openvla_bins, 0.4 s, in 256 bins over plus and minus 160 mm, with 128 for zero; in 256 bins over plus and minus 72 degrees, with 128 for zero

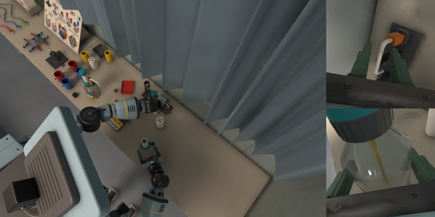R -96 231 1237, -39 -64 66, 91 -37 18, 82. L 16 -31 1341, 41 -8 91, -53 79 31, 30. Base. Camera 1282, 1 -42 -91

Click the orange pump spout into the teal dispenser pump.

128 128 128 128 128 128 168 129 128 128 128 128 128 1 128 128 128
